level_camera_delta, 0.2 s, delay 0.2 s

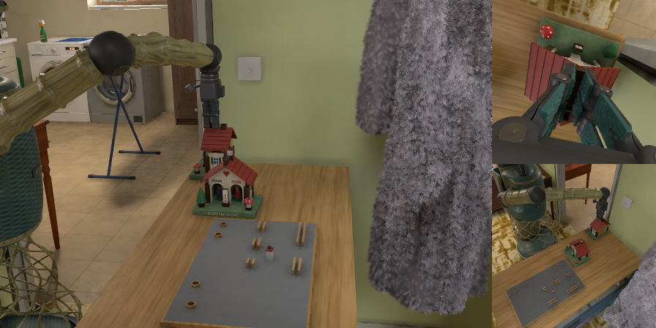R -131 485 1839, 0 100 0, 16 1 99, 9. Camera 1469, -1 33 94, 100 2 0

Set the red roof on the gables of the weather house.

R501504501500500499491
